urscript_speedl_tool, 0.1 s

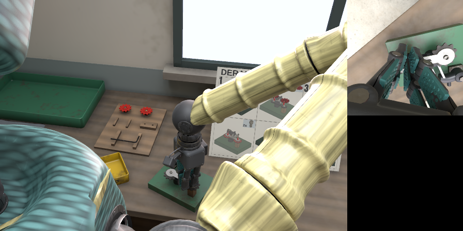R 35 803 714, 0 100 0, -45 0 90, 7. Camera 897, -1 62 78, 100 1 0

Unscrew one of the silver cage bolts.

speedl(in_tool([-0.001, -0.022, 0.000, 0.00, 0.01, -1.41]), a=5)
rq_move(255)
